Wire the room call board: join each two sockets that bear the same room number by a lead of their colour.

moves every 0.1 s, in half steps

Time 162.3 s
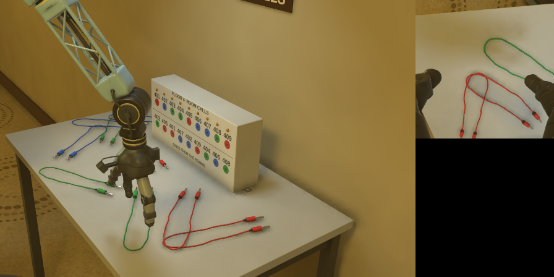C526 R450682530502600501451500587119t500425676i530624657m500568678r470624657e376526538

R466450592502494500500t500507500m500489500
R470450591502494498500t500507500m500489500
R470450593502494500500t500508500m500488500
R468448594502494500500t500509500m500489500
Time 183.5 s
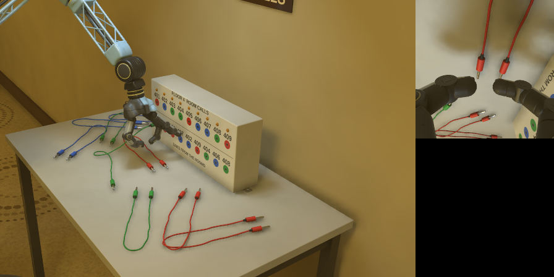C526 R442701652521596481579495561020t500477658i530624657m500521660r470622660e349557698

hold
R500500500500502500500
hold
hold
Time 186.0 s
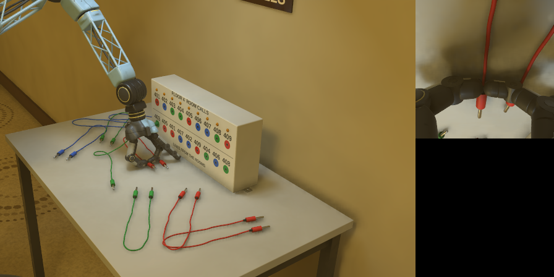C526 R443721650522596482580493560000t500485655i530620660m500509656r470609670e361567697

R500486498t500506499m500491497
R500474498t500507498i500492506m500490496r500499501
R500460500t500507497i500492506m500490495r500495503
R500452500t500505499i500492505m500493497r500494504
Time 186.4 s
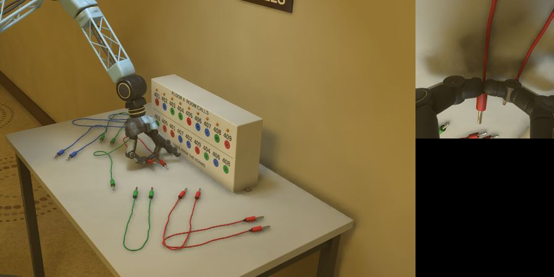C526 R443716650522596482579493560000t500487656i530613666m500508658r470607671e358565697

R500454500t500503499i500492505m500496498r500497502
R500464498i500492505r500498501
R500478500t500503499i500492505r500501499
Ri500492504
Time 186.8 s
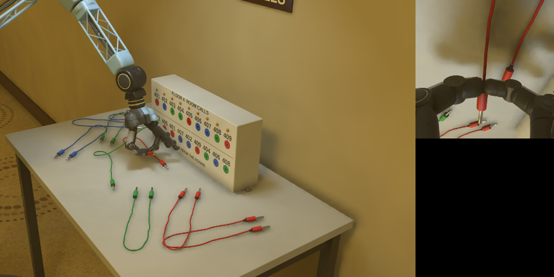C526 R443709650522596482580494560000t500487657i530603672m500509659r470603673e354561698

Ri500494503r500499500
hold
Ri500496502m500495498r500496502
Ri500508496r500507496
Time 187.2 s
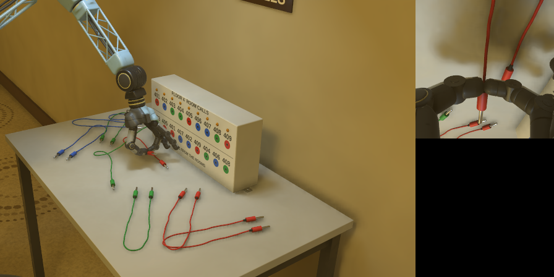C526 R443709650522596482580494560000t500487657i530597675m500509659r470601673e354561698

Ri500509495r500509495
Ri500509495r500509495
Ri500509495r500509494
Ri500509494
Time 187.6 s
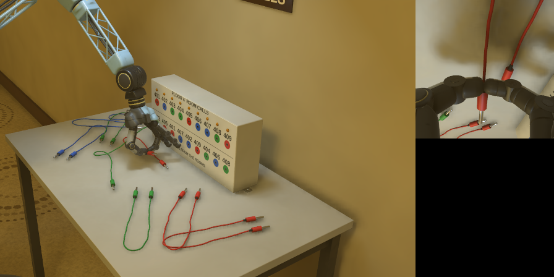C526 R443709650522596482580494560000t500487657i530607670m500508659r470612668e354561698

Ri500509494
Ri500508494r500504497
Ri500508494r500504497
hold
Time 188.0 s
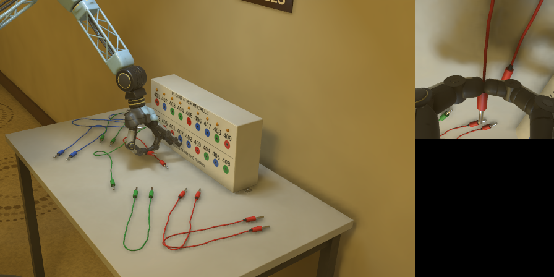C526 R443709650522596482580494560000t500487657i530618663m500508659r470617663e354561698

hold
R500492500500498500500
R498480502500494502500
R497462503502486502500
